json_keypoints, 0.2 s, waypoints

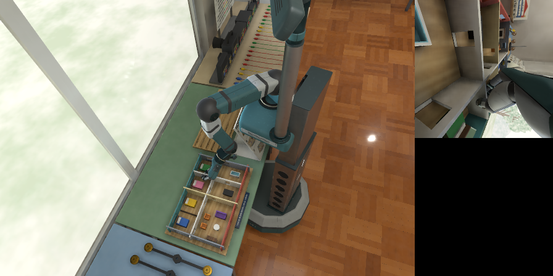R 252 371 845, 66 18 -73, -35 93 -10, 0, tips 15 40 124, 21 56 126, 4 55 125. Base. Camera -291 840 2203, 41 -41 -82, -82 -56 -12
{"arm": {"points": [172.9, 350.4, 932.6, 256.0, 362.0, 846.2, 248.8, 380.9, 844.2], "thumb": [14.7, 39.9, 123.6], "index": [20.7, 55.7, 126.4], "middle": [3.7, 54.6, 125.3]}, "base": [0.0, 0.0, 0.000]}

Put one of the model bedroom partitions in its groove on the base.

{"arm": {"points": [172.6, 354.5, 935.0, 256.2, 366.0, 849.0, 249.1, 384.6, 847.0], "thumb": [18.0, 61.2, 113.8], "index": [19.9, 41.4, 120.9], "middle": [4.4, 47.0, 121.6]}, "base": [0.6, 0.0, -0.001]}
